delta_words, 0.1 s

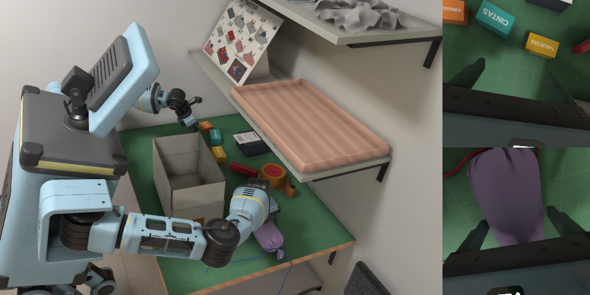R 224 1003 929, 21 97 9, 89 -22 40, 109. L -42 928 1423, 44 88 19, 39 0 -92, 110. Base. Camera 1861, 4 58 82, 100 -7 0

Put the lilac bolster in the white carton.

R right 0 close 2 L right 0 open 1
